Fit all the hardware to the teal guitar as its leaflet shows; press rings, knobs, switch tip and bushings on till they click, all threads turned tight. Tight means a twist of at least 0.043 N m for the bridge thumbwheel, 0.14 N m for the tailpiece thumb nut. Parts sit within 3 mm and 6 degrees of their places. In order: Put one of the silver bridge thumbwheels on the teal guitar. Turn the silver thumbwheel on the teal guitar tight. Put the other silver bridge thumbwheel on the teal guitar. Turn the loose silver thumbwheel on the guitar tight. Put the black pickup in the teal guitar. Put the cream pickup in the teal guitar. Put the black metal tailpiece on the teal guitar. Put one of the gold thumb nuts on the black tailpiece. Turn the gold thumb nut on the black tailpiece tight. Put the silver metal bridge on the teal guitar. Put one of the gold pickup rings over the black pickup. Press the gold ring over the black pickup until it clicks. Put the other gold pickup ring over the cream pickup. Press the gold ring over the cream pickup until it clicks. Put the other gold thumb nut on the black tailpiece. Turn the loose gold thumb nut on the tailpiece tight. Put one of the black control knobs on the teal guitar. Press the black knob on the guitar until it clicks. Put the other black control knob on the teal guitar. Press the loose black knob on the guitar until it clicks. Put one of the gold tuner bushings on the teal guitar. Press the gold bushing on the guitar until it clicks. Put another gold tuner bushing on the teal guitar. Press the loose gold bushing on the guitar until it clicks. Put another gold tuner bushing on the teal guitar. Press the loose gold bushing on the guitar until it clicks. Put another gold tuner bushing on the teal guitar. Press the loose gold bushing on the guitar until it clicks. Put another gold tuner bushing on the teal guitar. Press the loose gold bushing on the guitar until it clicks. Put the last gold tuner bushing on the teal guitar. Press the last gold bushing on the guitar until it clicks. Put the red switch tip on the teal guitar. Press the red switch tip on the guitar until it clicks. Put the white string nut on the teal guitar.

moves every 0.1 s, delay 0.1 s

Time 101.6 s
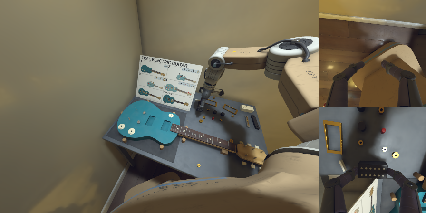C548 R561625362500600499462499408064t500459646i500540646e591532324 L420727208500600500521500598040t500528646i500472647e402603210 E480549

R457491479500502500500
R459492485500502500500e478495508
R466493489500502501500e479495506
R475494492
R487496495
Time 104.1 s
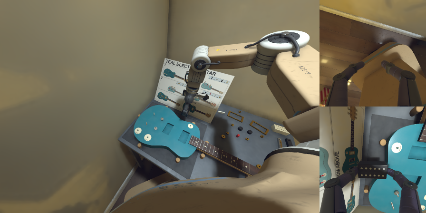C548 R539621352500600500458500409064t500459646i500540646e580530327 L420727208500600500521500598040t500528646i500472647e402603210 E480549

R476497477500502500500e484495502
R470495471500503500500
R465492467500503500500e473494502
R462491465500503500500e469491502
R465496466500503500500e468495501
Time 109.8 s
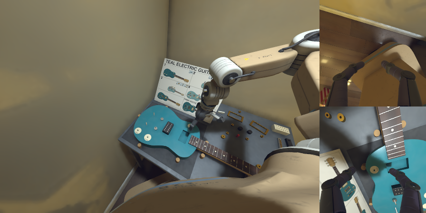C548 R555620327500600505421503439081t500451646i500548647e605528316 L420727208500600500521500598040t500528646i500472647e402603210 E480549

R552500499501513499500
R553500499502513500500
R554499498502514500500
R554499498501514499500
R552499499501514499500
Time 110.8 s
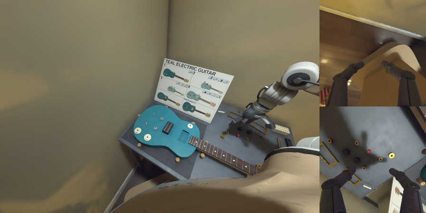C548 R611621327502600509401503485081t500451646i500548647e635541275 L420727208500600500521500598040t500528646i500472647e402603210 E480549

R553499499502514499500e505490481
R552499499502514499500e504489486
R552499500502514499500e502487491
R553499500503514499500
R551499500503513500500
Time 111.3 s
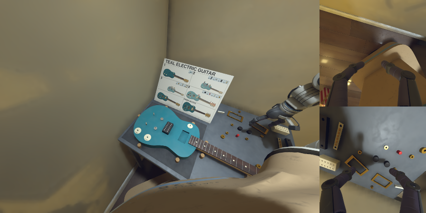C548 R640621327504599510401503511081t500451646i500548647e637536269 L420727209500600500521500598040t500528646i500472647e402603210 E480549

R552500500502513500500
R551502500502513500500
R549504500502513500500
R544506502502512500500
R534509502502509499500
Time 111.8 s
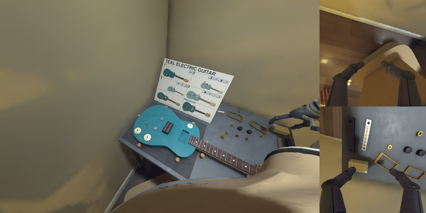C548 R668623327505599513406500535081t500451646i500548647e634537278 L419727209500600500521500598040t500528646i500472647e402603210 E480549

R525511502502506499500
R514509502501503499500
R506504501
hold
hold
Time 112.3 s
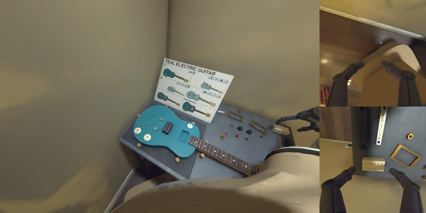C548 R678628328506599514409500542081t500451646i500548647e631540286 L419727208500600500521500598040t500528646i500472647e402603210 E480549

hold
hold
hold
R498497499
R497497499
hold
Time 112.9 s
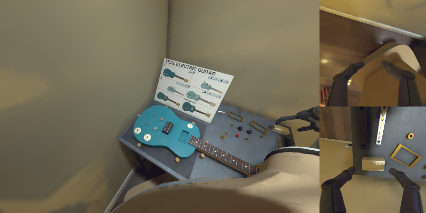C548 R677627328507599514409500542081t500451646i500548647e632540285 L419727208500600500521500598040t500528646i500472647e402603210 E480549

hold
hold
R501508502500502500500
R502517504
R501519504
R501516502
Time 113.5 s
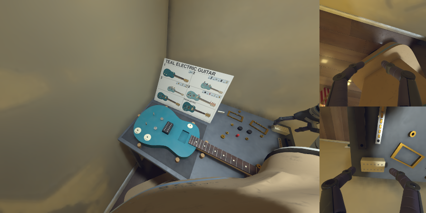C548 R678633329507599514410500544081t500451646i500548647e630543289 L419727208500600500521500598040t500528646i500472647e402603210 E480549

R501511500
R500506500
R499502500
hold
hold
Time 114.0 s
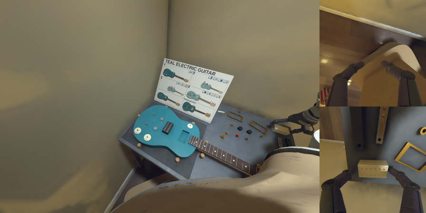C548 R678638330507599514410500544081t500451646i500548647e629546290 L419727208500600500521500598040t500528646i500472647e402603210 E480549

Rt500505500i500495500
hold
hold
Rt500502500i500495500
Rt500502500i500495500
Ri500495500
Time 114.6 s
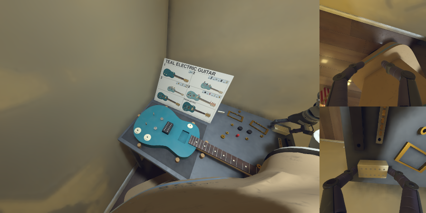C548 R678638330507599514410500544070t500456646i500542647e629546290 L419727208500600500521500598040t500528646i500472647e402603210 E480549

Rt500505500i500495500
Rt500501500i500499500
Rt500507500i500490499
Rt500513499i500480497
Rt500518497i500473494
hold
Rt500519497i500473494
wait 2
R499495498
R499493497
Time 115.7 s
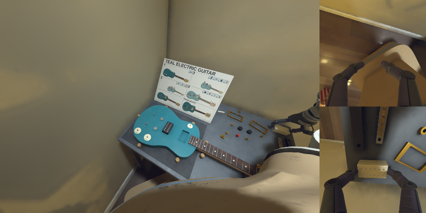C548 R678637330507599514410500544064t500459646i500539647e629545290 L419727208500600500521500598040t500528646i500472647e402603210 E480549

R499489497
R497485497
R488482496500498500500
R477481494500495500500
R463482493499490501500
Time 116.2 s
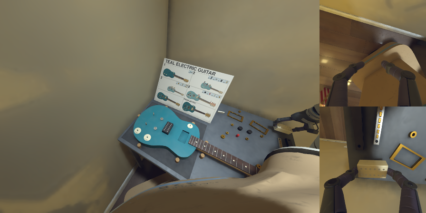C548 R674631328507599514409500541064t500459646i500539647e633539282 L419727208500600500521500598040t500528646i500472647e401603210 E480549

R452485493499485501500e510491465
R446489494499483500500e508497469
R446492495499484500500 Le499500500
R445494495498484501500
R444495494498484501500
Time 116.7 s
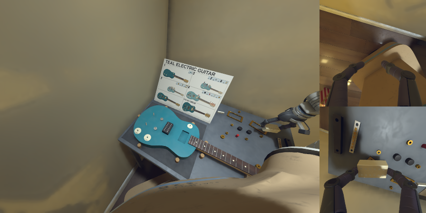C548 R646625326504599513401502513064t500459646i500539647e637537267 L420727209500600500521500598040t500528646i500472647e402603210 E480549

R445495494499484502500
R444496494499484502500
R444496495498484502500
R443496495498484502500
R443496495499483501500
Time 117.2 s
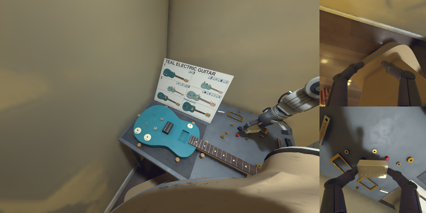C548 R617624323499599512401501483064t500459646i500539647e637536269 L420727209500600500521500598040t500528646i500472647e402603210 E480549

R445495495500484501500
R445495494499484502500
R445495494499484502500
R446495495500484501500
R445495494500483501500
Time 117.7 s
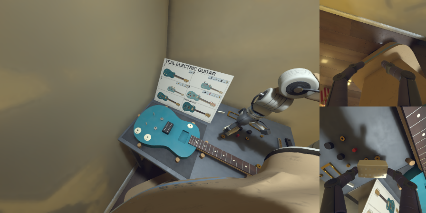C548 R588622321495599511411500455064t500459646i500539647e632538284 L420727209500600500521500598040t500528646i500472647e402603210 E480549

R446495494500484501500
R446495494500484501500
R446496495500484502500e466500546
R444496495500484502500e460492547
R445496495501484501500e452486546
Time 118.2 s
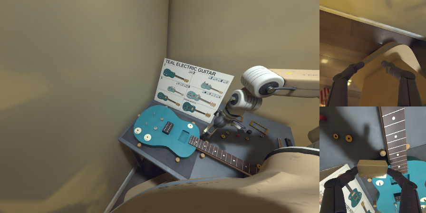C548 R558620318490599509428499430064t500459646i500539647e615538309 L420727208500600500521500598040t500528646i500472647e402603210 E480549

R448497494501484501500e449485540
R451500494501485501500e449487532
R457503495501487501500e454494524
R468508496501491501500e466502516
R480511497500494501500
